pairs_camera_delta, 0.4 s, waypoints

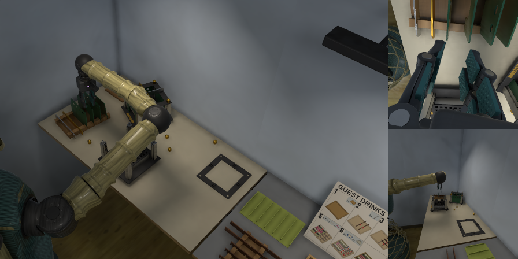R -530 -142 1959, -13 69 71, 85 -29 44, 33. Base. Camera 2332, 8 -69 -72

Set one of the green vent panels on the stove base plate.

position x=-34 y=-7 z=+18 rotation rx=-0.2 ry=-7.7 rz=-9.0 | base forward=+0 left=+0 turn_left=+0.0
